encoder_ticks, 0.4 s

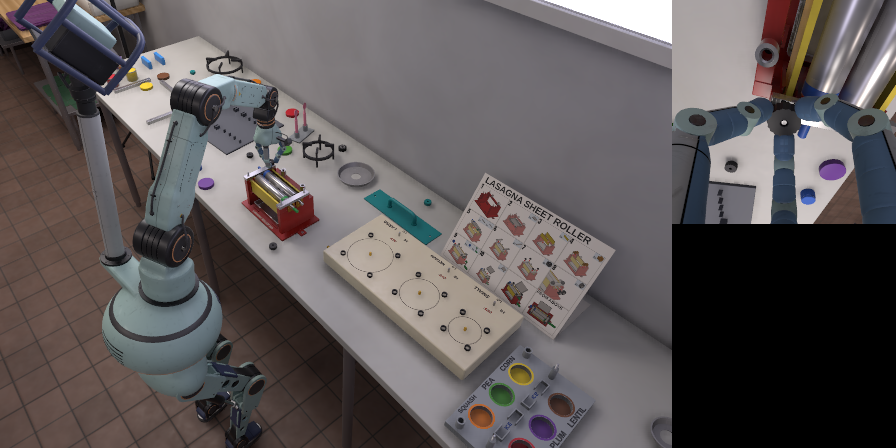R joints -20 22 92 -4 58 -138, 478 169 149, 0 0 -100, -93 36 0, 22, tips 0 -18 146, 17 9 146, -17 10 146. Torso joints 261. Base. Camera -414 -1021 1250, 52 51 -69, 70 -71 0
1825,2297,3093,2007,2708,483,22,0,-18,146,17,9,146,-17,10,146,261,0,0,2048

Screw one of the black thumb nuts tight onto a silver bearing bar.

1821,2296,3093,2005,2706,1034,7,0,-8,142,3,2,140,-4,2,140,261,0,0,2048
